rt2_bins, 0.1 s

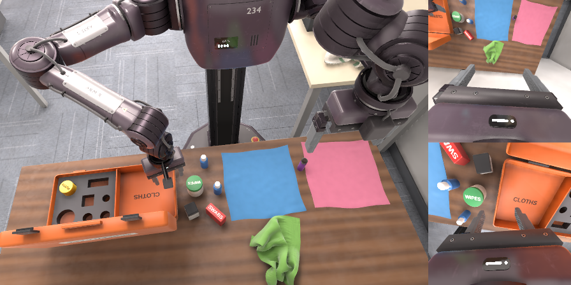R 393 -246 118, 0 0 -100, 28 -96 0, 67. L 537 116 493, 0 0 -100, 0 100 0, 110. Base. Camera 770 -135 939, -50 5 -86, 12 99 -2

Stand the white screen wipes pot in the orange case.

0 130 142 128 128 128 131 96 128 128 128 128 128 128 0 128 128 128
